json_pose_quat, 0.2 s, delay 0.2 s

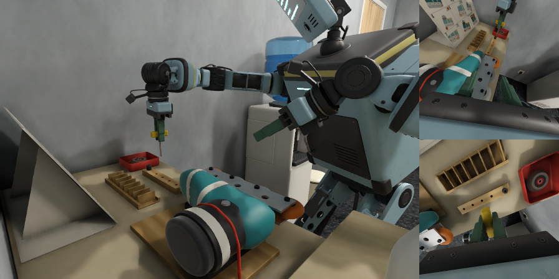R 646 -170 156, -1 0 -100, 18 -98 0, 15. L 459 170 233, 44 -68 -59, -84 -54 1, 50. Base. Camera 770 632 357, -34 -91 -25, -94 35 1
{"right": {"position": [0.646, -0.170, 0.156], "rotation": [0.002, 0.996, 0.092, -0.007], "gripper": 0.015}, "left": {"position": [0.459, 0.170, 0.233], "rotation": [0.220, 0.783, -0.425, 0.398], "gripper": 0.050}, "base": [0.000, 0.000, 0.000]}

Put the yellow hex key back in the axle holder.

{"right": {"position": [0.678, -0.220, 0.123], "rotation": [0.002, 0.984, 0.179, -0.003], "gripper": 0.000}}
